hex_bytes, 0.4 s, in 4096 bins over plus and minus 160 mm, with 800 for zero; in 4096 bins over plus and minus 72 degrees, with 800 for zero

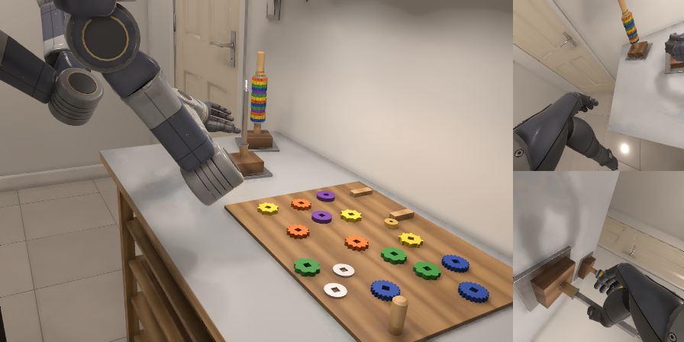R -50 374 1248, 86 33 38, -45 15 88, 34, tips 15 22 125, 21 71 126, 4 71 126, -12 72 121, -27 74 110. L -411 261 1269, 0 100 0, -41 0 -91, 96, tips 15 12 123, 21 -106 124, 4 -106 125, -13 -107 122, -28 -104 102. Base. Camera 501, 2 37 93, 100 -5 0

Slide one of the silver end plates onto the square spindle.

81E817679800800800A4C800800800800800800800800800800800800800800800800800800800800800000800800800800800800800800800800800800800800800800800800
